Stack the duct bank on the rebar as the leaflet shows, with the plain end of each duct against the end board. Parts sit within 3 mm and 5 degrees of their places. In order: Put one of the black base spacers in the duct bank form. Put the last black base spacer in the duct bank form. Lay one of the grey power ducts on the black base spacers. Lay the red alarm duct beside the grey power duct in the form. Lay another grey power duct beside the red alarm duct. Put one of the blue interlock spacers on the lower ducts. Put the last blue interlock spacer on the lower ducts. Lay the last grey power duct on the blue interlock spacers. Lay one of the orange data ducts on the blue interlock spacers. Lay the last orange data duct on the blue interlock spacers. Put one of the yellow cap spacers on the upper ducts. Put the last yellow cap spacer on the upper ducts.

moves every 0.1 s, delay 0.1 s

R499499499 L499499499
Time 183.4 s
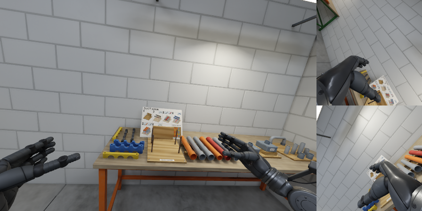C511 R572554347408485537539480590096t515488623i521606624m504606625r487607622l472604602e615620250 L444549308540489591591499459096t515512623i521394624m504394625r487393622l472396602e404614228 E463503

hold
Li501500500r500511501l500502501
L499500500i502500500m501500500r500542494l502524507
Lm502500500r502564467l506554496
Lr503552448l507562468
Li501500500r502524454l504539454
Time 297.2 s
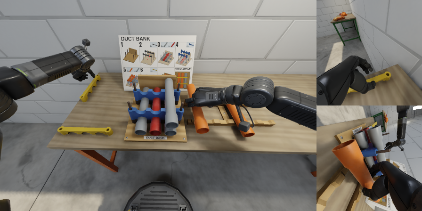C550 R544593330499582558400497501035t515521624i523571625m506571625r490540562l479539556e630557257 L394596387502588548600499497030t515476624i524431626m506431626r490460566l479461560e397546287 E501539

R489442499500500493500i498483496r500500497l500500498
R478447499500500492500
R467453499500500491500
R455467499500500491500r500501498l500501499e463467541
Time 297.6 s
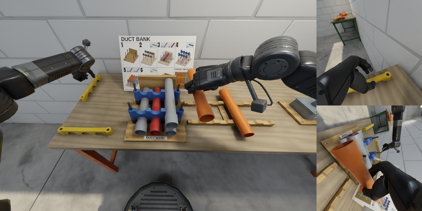C549 R538571330506581558400507501035t515521624i524571626m507571625r490540559l479539553e625547265 L394596387502588548600499497030t515476624i524431626m506431626r490460566l479461560e397546287 E501539

R446481498500500492500
R441495498500500492500
R442505498500500492500r499501499l500501499
R444510498500500492500
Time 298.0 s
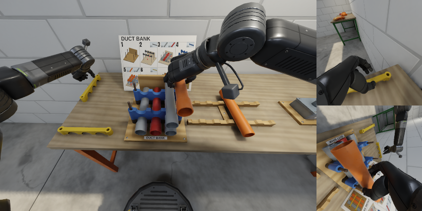C550 R515566330517580557402521501035t515521624i524571626m507571625r490541557l479540552e603534284 L394596387502588548600499497030t515476624i524431626m506431626r490460566l479461560e397546286 E501539

R449510498501500493500e446486527
R462507498501500496500r500502499l500501499
R475504498
R489502498
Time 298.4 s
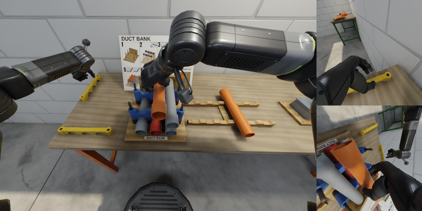C550 R499570329523578557404528501035t515521624i524571626m507571625r490542556l478541551e587530292 L394596387502587548600499497030t515476624i524431626m506431626r490460566l479461560e397546286 E501539

hold
R501499499
hold
hold
hold
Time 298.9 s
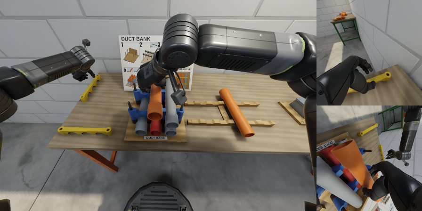C550 R498570329523579558404527501035t515521624i524571626m507571625r490543556l478542551e586530293 L394596387502587548600499497030t515476624i524431626m506431626r490460566l479461560e397546286 E501539

hold
hold
hold
R502499499
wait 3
R502507499
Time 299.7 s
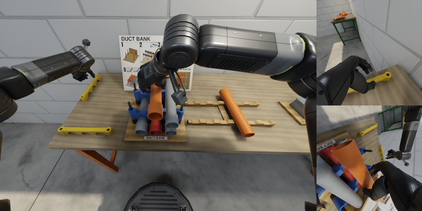C550 R498570330523579558404527501035t515521624i524571626m507571625r490543556l478542551e586530293 L394596387502588548600499497030t515476624i524431626m506431626r490460566l479461560e397546286 E501539

R502517500499500500500
R502526500498501499500
R501529501
R500527500499500500500
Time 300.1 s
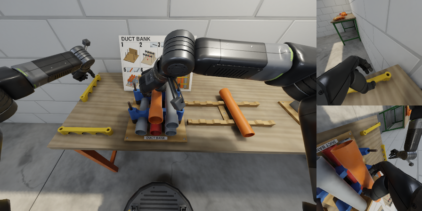C550 R498578330524579556404528501035t515521624i524571626m507571625r490543556l478542551e586534294 L394596387502588548600499497030t515476624i524431626m506431626r490460566l479461560e397546286 E501539

R501523499e499512503
R501515500e500505501
R501510502e499504501
R501504504
